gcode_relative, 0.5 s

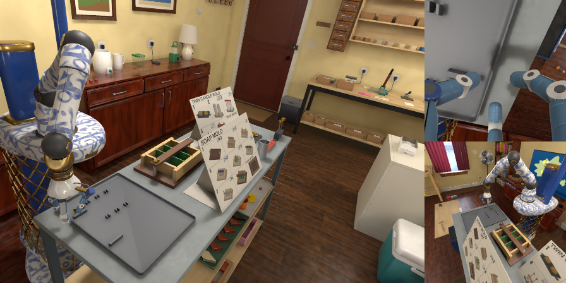R 451 -212 897, 1 0 -100, -23 -97 0, 40, tips 0 -28 147, 24 14 147, -25 14 147. Base. Camera 1095 -548 1549, -40 79 -47, 85 51 13

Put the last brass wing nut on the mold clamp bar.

G91 G1 X-0.2 Y0.3 Z-0.1 A0.0 B0.0 C0.0 S40.1
M100 (base) -37.3 44.3 0.0
